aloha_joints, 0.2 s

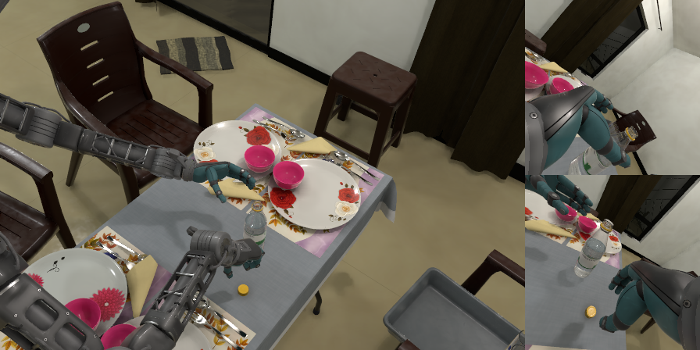R joints 34 51 -52 100 35 -55 38, 571 -257 877, 0 0 -100, 99 14 0, 54, tips 15 12 124, 24 81 126, 6 81 125, -10 40 66. L joints 34 14 -53 66 4 5 117, 657 -66 942, 21 -97 -11, -98 -21 0, 90, tips 15 6 124, 21 -99 125, 4 -99 125, -12 -100 122. Torso joints 415. Base. Camera 178 -882 2026, 38 56 -73, 87 -49 8
[0.590, 0.242, -0.921, 1.158, 0.065, 0.080, 2.041, 0.94, 0.015, 0.006, 0.124, 0.021, -0.099, 0.125, 0.004, -0.099, 0.125, -0.012, -0.100, 0.122, 0.589, 0.883, -0.899, 1.741, 0.615, -0.967, 0.659, 0.56, 0.015, 0.012, 0.124, 0.024, 0.081, 0.126, 0.006, 0.081, 0.125, -0.010, 0.040, 0.066, 0.415, 0.000, 0.000, 0.000]

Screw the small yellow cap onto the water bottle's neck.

[0.591, 0.247, -0.921, 1.173, 0.047, 0.068, 2.061, 0.94, 0.015, 0.006, 0.124, 0.021, -0.099, 0.125, 0.004, -0.099, 0.125, -0.012, -0.100, 0.122, 0.591, 0.887, -0.894, 1.750, 0.619, -0.976, 0.658, 0.57, 0.015, 0.011, 0.124, 0.024, 0.082, 0.126, 0.006, 0.081, 0.125, -0.010, 0.040, 0.066, 0.390, 0.000, 0.000, 0.000]
